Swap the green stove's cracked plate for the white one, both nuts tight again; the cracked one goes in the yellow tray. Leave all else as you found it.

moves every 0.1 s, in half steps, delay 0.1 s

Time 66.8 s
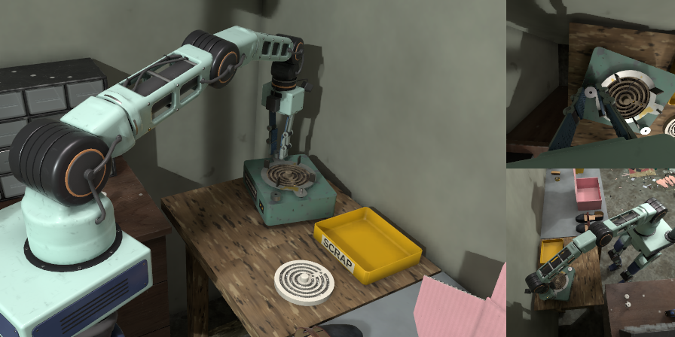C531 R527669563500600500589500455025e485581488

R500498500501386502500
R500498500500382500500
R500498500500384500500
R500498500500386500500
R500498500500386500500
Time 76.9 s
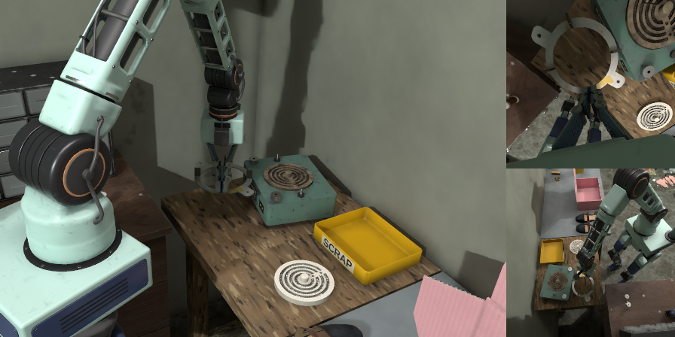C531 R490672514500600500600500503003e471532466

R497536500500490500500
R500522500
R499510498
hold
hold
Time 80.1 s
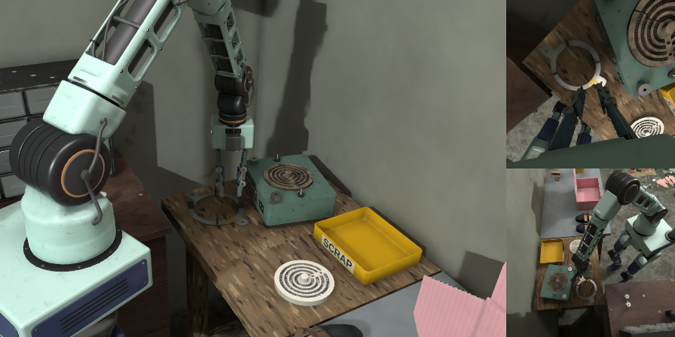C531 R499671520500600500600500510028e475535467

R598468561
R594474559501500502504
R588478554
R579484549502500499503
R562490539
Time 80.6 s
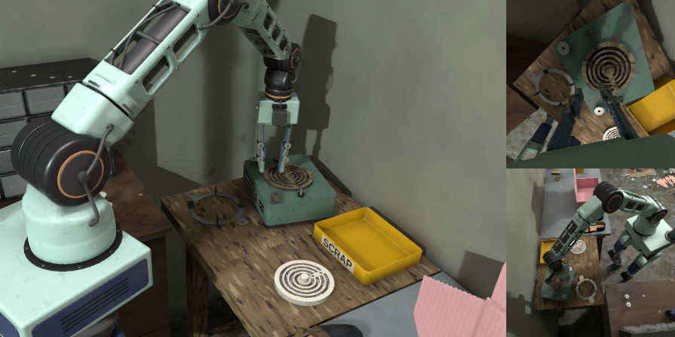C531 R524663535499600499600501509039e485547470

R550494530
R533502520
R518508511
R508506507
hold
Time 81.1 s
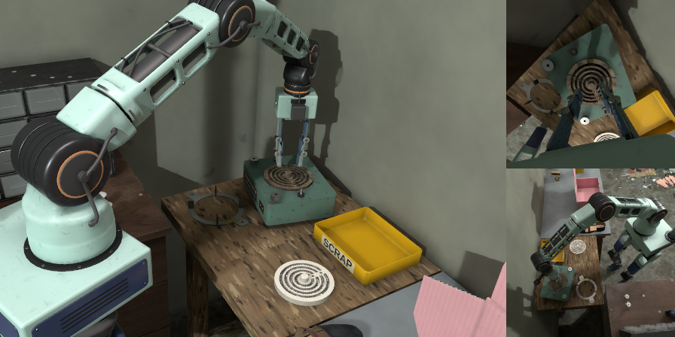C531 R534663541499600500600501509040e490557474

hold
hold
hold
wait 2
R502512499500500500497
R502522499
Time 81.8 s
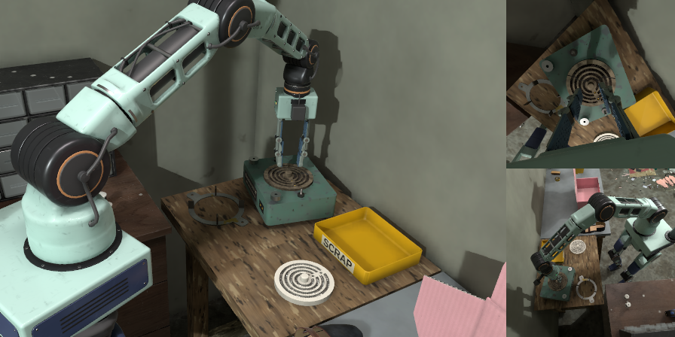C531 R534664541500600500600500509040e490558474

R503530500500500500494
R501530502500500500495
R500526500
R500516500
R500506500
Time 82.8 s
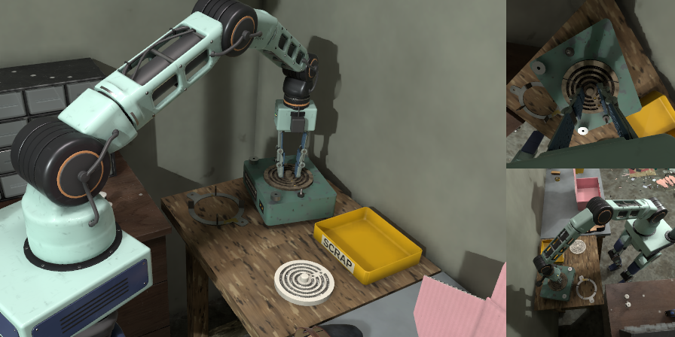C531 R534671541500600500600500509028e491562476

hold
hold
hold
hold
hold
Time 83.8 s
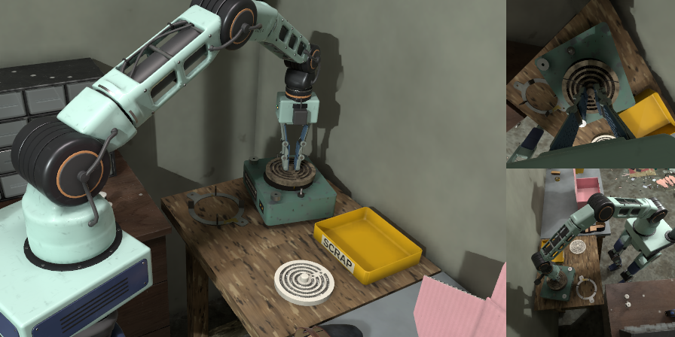C531 R536663539500600501599500513017e491556472

R561476435498480501500
R577494420500476500500
R581504415500474500500
R581508412500472500500
R581508412500472500500
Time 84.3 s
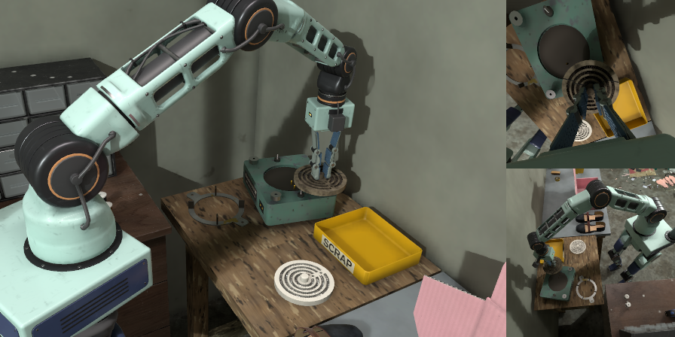C531 R554661520500600500595500532017e499554462

R583510411500474500500
R579514416500474500500
R569526426499476498500
R558536437499478498500
R538542461500484497500
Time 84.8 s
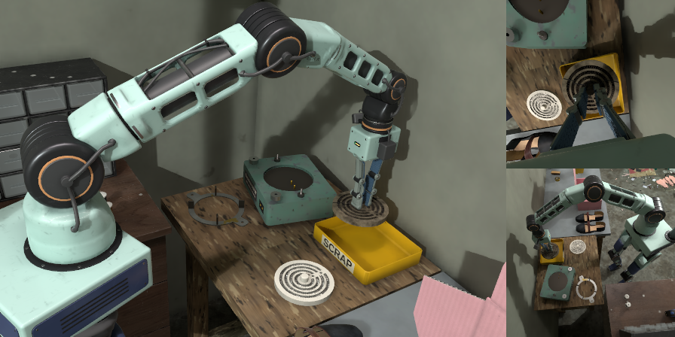C531 R576667496499600500583501556017e512562448

R524544475500488497500
R510536487499492498500
R503524498
hold
R498502501
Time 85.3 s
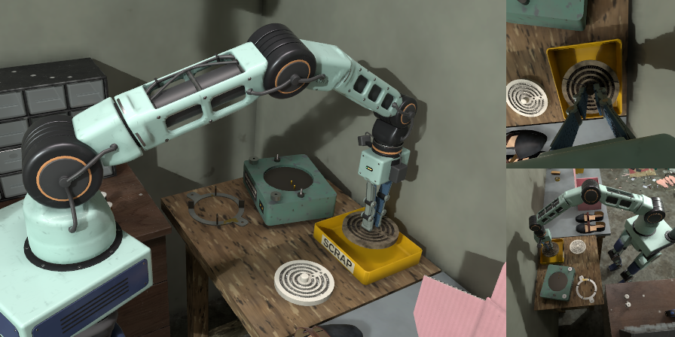C531 R579676493500600499579500561017e514567447

hold
R499498498501500502500
hold
R500498500
hold
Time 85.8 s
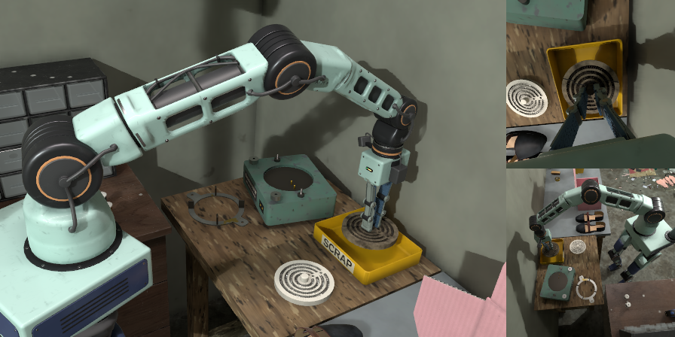C531 R579676493500600500579500561017e514568447

hold
R500512500
R500526500
R500538500
R500540500
R500534500
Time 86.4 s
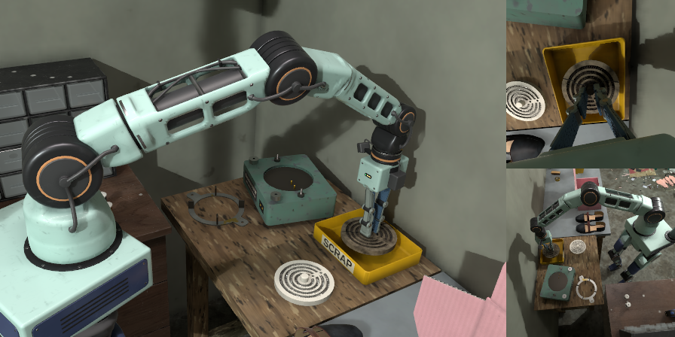C531 R579683493499600500579501561017e516573448

R500522500
R500516500
R500512500
hold
hold
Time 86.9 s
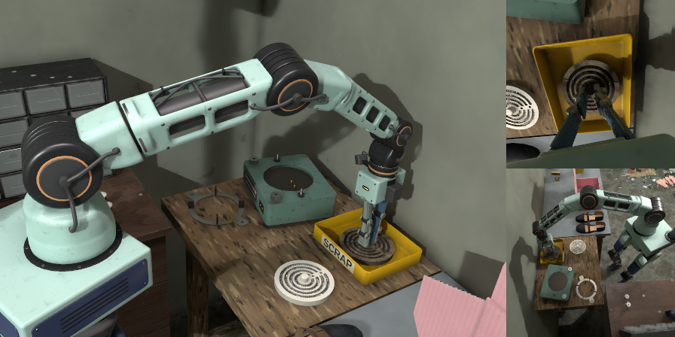C531 R579688493500600500579501561017e516576449

R500504500500500500515
hold
R500502500
hold
hold
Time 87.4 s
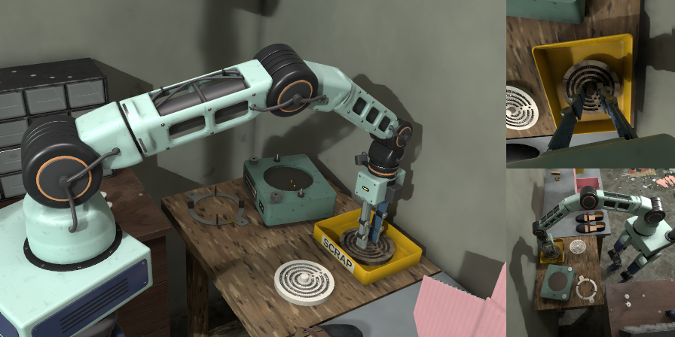C531 R579688493500600500579500561032e516576449

hold
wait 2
R500484500
R498468497500498500500
R482458486500492500500
R461462472500484500503
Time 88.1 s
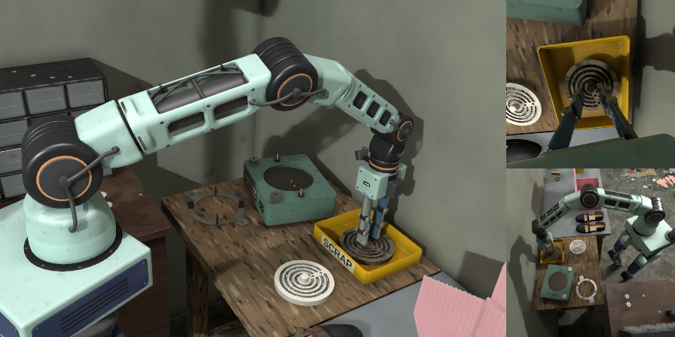C531 R577683492500600500577500563032e515570447

R438468454500474500500
R418476437500466500505
R405484429500462500500
R401492427498462501500
R408498434500464503500
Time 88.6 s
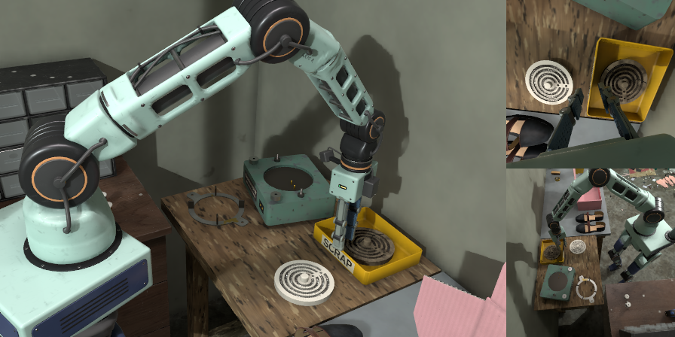C531 R555677475501600500554499584037e507545434

R419502438500468503503
R435510449500472503500
R451518464500480503500
R472522479498488501500
R486520488
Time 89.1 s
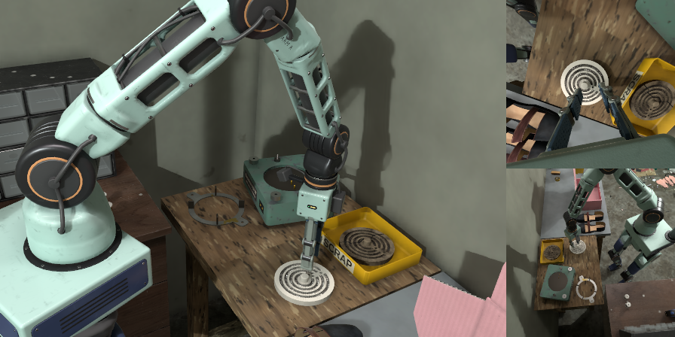C531 R540680463501600501534499594040e503538428

R495512496
R500504500500500503500
hold
hold
hold
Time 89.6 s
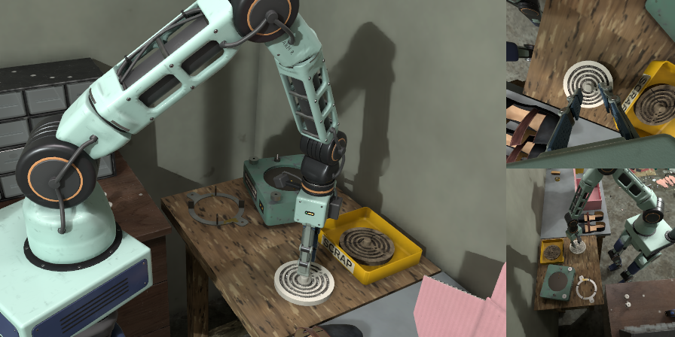C531 R539682463500600500534500594040e504539428

R498508494500500500497
R497516490500500500494
R498524491
R500530497
R500528500
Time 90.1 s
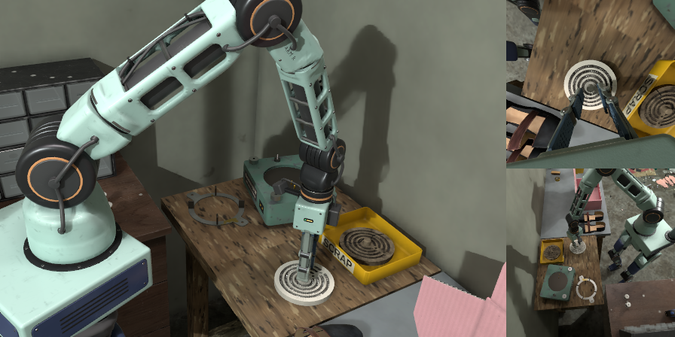C531 R539687462499600500533500594034e506542428

R500518500
R499508498
R500502500
hold
R500500500499500498466
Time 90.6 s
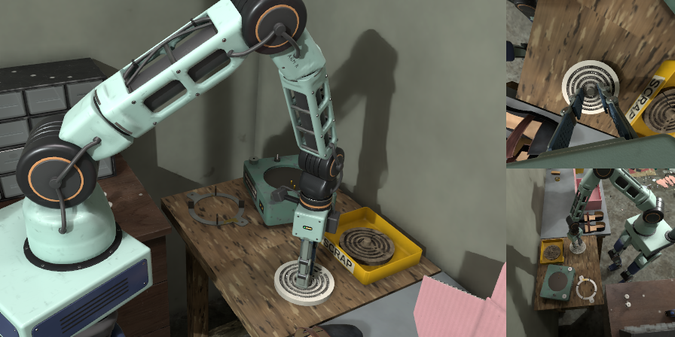C531 R539689461500600500534500594034e507544429

hold
R500500500500500500500
hold
hold
hold
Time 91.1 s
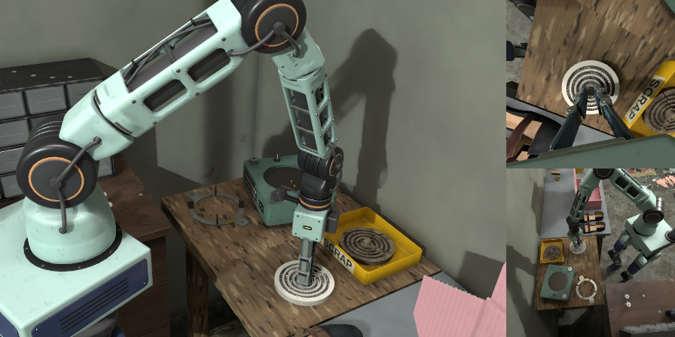C531 R539689461500600500534500594017e507544430

hold
hold
R500482500
R501462502500506500500
R500436510500522500500
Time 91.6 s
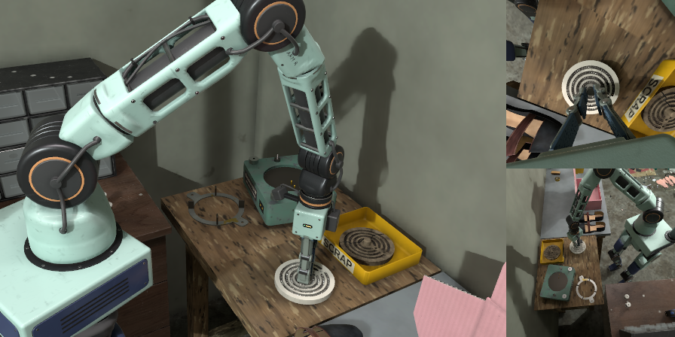C531 R539685462500600500535500594016e505541428

R497418520500540500500
R497412542500554500500
R496422568498560501500
R496446595498564501500
R495464616500570500500
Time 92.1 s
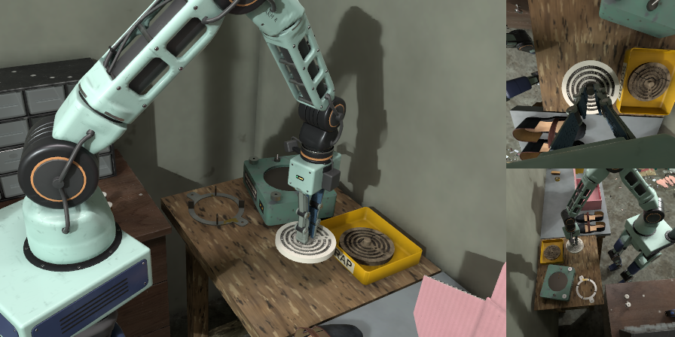C531 R538665476500600500576500565016e494531435

R491476624500572500500
R492482626500572500500
R492484626502572499500
R492486626502572499500
R492486623502572499500
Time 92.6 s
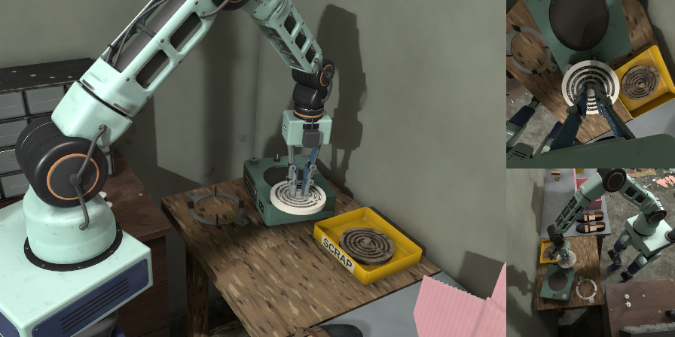C531 R536660510499600499600501503016e489538457

R494486622502570499500
R493494615502566499500
R493506598502556499500
R495522574502544499500
R499534548502530499500
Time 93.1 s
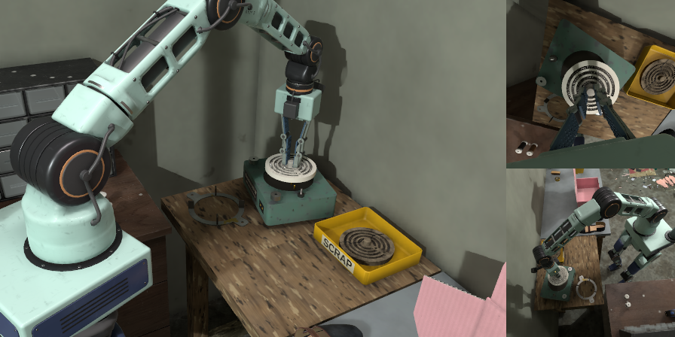C531 R534660537499600500587500452016e485550473

R501532522502516499500
R500524507
R502510499
hold
hold
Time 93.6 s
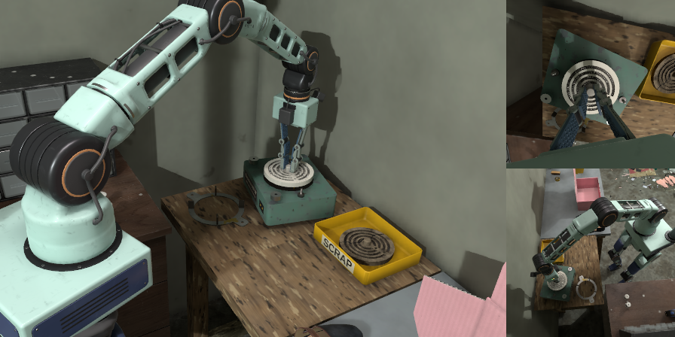C531 R534667541500600500582500443016e485558479

R500498500
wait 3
R500500500
R500502500
R498506501
R498508501
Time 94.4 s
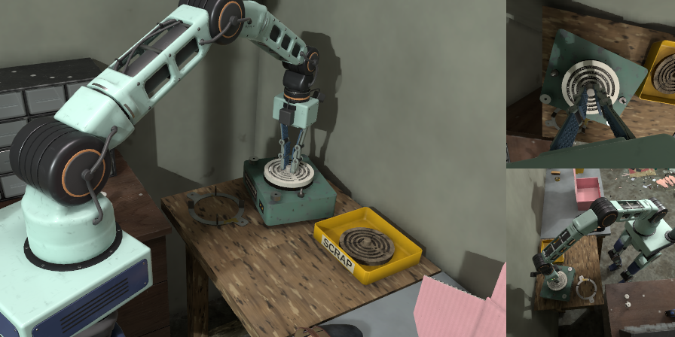C531 R534667541500600500582500443016e486559479

R500508500
R502506499
R500508500
R500508500
R500508500
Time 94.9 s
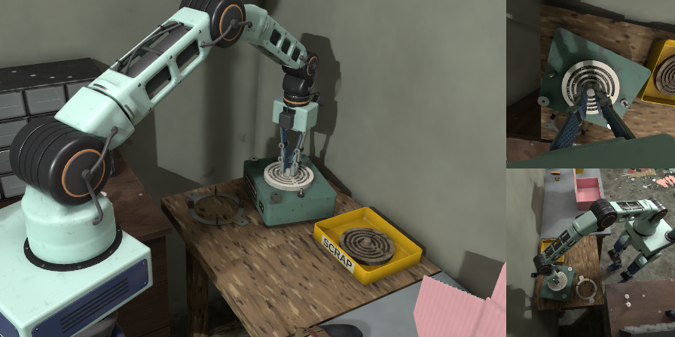C531 R534670542500600500582500443016e486560479

R500508500
R500506500
hold
hold
R500498500
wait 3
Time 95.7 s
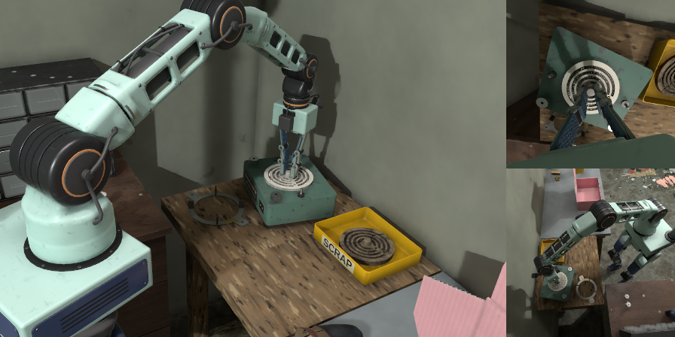C531 R534671542500600500582500443016e486561480

R500500500500500500515
hold
hold
hold
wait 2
R499488498
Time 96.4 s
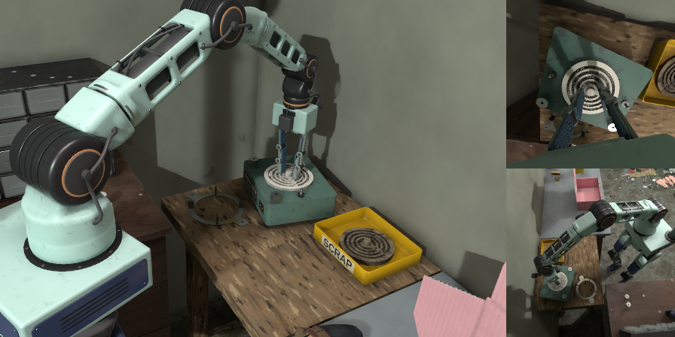C531 R534671542500600500582500443032e486561480

R496476495500498500500
R482474489500494500500
R463484478500488500500
R441494464500478500500
R424500452500470500497
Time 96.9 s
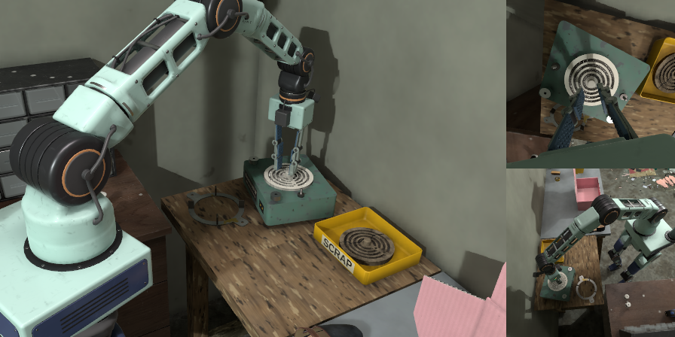C531 R530667539500600500585500447032e484554477

R410506443500462500500
R399508438498458501500
R401512437498458501500
R403518440498460501500
R416528448498464501500
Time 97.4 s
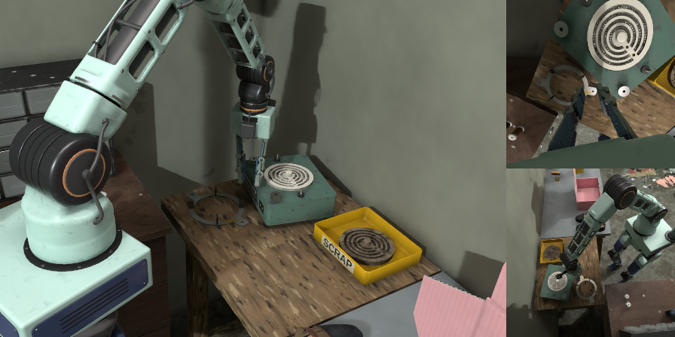C531 R503669522501600501599500483029e473535467

R429540455498468501497
R453546467498474501500
R471546482498480501500
R487536492498488501500
R493526498
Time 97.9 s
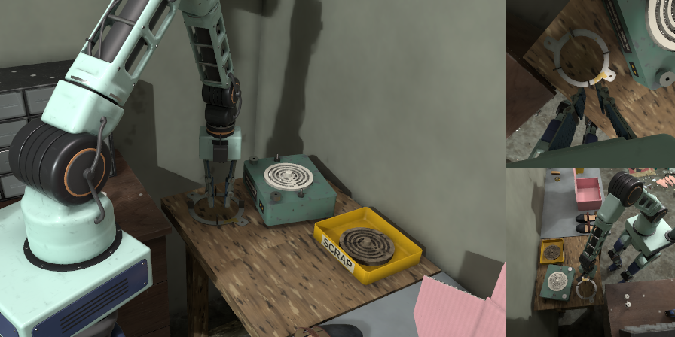C531 R489680513500600500600500508026e472536470

R500512500
R500504500500500500500
hold
R500500500
hold
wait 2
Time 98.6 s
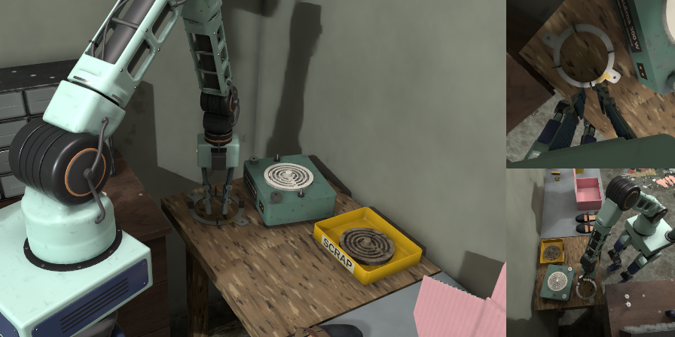C531 R488683513500600500600500509026e473537471

hold
hold
R501500502
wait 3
R501512502500500500497
R501524502500500500494
R501530502
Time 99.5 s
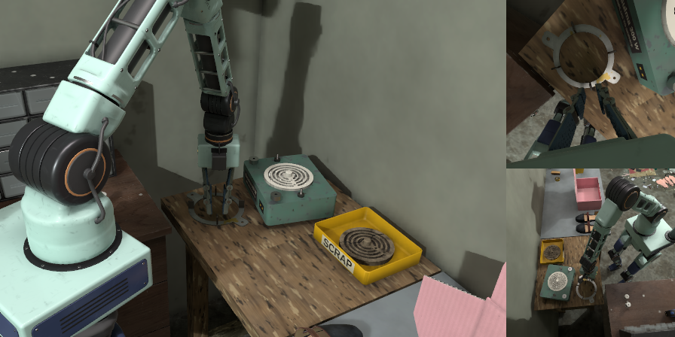C531 R489684514500600500600500509020e473539472

R500530500
R500526500
R500518500
R502508499
hold
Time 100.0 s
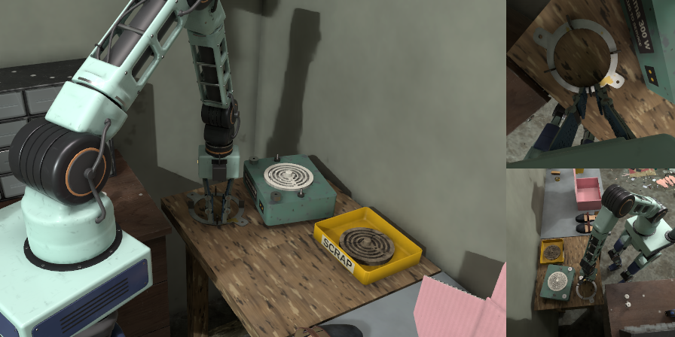C531 R489691514500600500600500509020e475543475

R500500500
R498500501500500500480
hold
R500500500
hold
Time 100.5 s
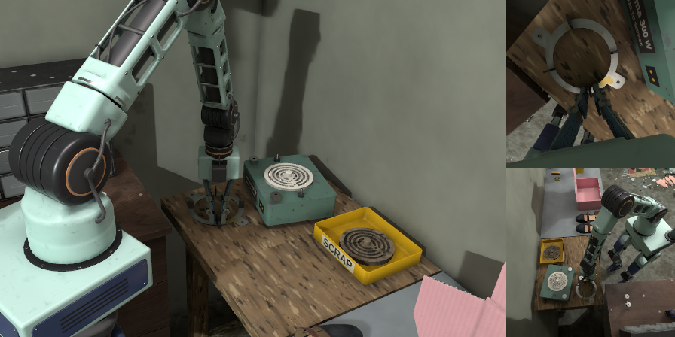C531 R489691514500600500600500509008e475543475

hold
hold
hold
hold
R500482500500502500500
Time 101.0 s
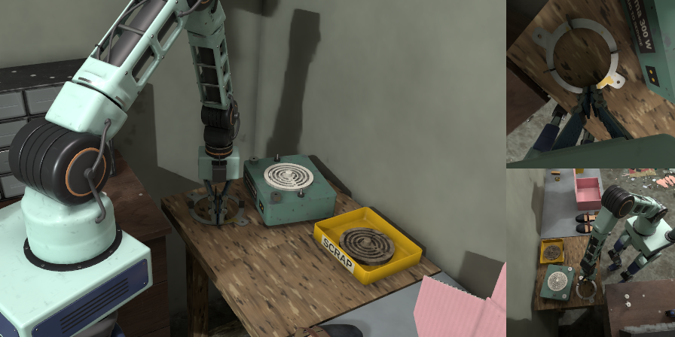C531 R489691514500600500600500509003e475543475

R500462500500504500500
R500434500500512500500
R503412500500520500500
R507394502500526500500
R514392505500528500500
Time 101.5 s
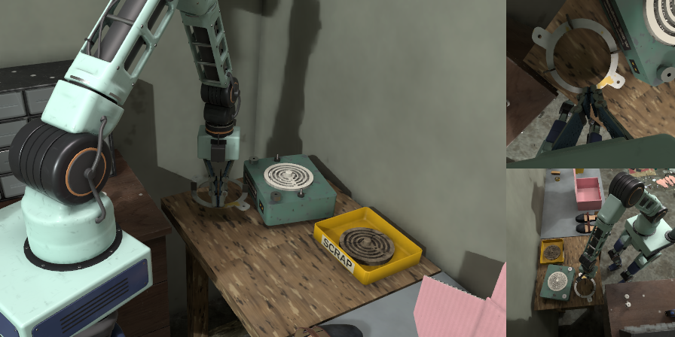C531 R489672514500600500600500495003e469531466

R534410512501526502500
R556434521501526502500
R583468531500528500500
R600492537500528500500
R603512538502528499500
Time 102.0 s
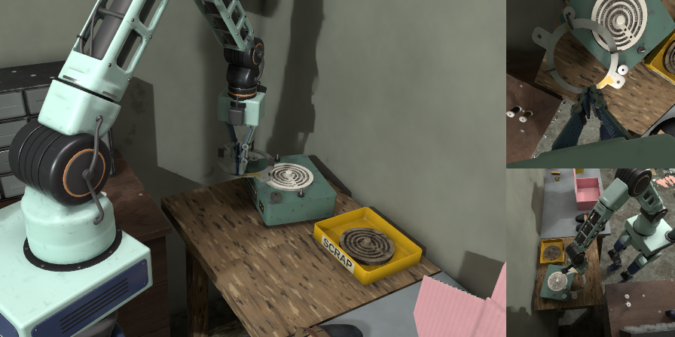C531 R507657520499600499595500469003e472531463

R595520534502526499500
R576522525503520498500
R558522521503516498500
R534522512
R515520506
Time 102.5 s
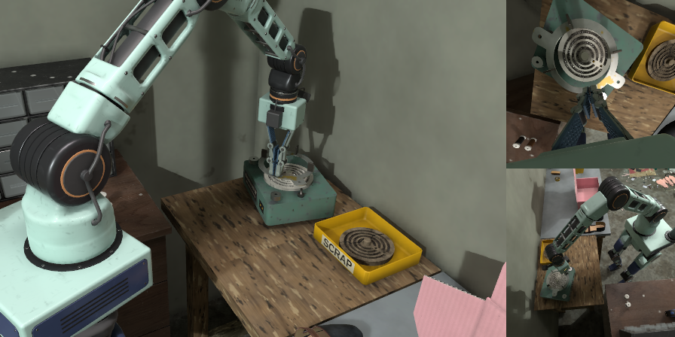C531 R525662526499600499588500453003e481541469

R504510502502502499500
hold
R500498500502500499500
hold
hold
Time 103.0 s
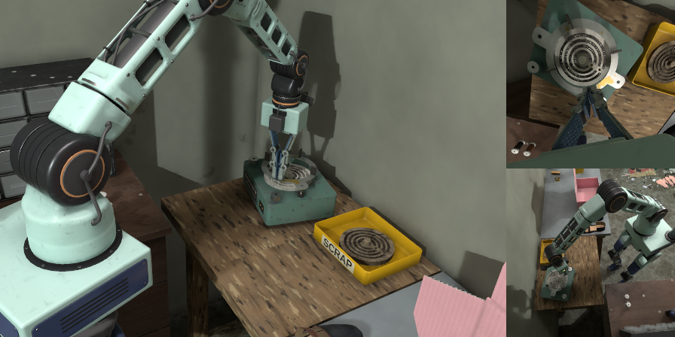C531 R526665527500600500588500453003e482544470

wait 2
R500500500
R500504503
R500506503
R498508501
R500508500
R500508500
